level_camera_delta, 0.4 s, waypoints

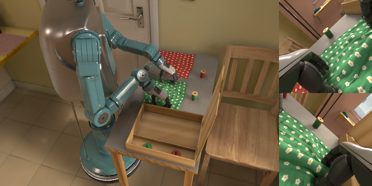R 42 979 867, 0 100 0, 91 0 -42, 44, tips 15 14 124, 21 66 124, 4 80 125. L 98 979 1047, 1 100 0, -96 1 29, 43, tips 15 -12 124, 21 -74 125, 4 -66 125. Base. Camera 993, -5 71 70, 100 7 0

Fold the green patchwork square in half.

R501504499500499500479t501516498i500494499m500493500 L499503501500499500492t501492500i500503499m500503500 B500500500
